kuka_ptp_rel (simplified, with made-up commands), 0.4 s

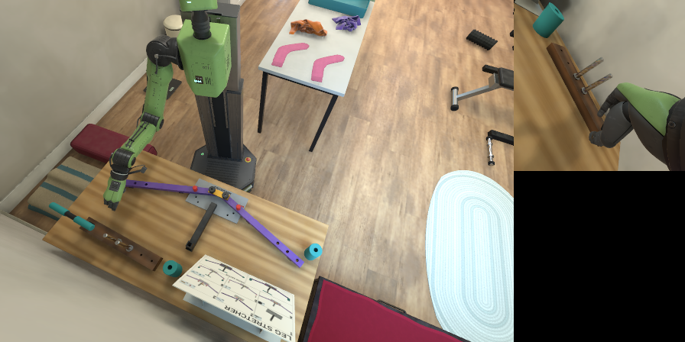R joints 17 17 96 -64 -6, 606 -320 114, 19 -36 -92, 98 5 18, 20, tips 15 22 124, 15 71 125, 6 43 74, -10 40 66. Torso joints 712. Base. Camera 923 276 1139, -48 -1 -88, -11 99 5

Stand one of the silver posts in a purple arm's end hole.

PTP_REL {A1 4.85, A2 -3.43, A3 -2.71, A4 -1.01, A5 -8.20}
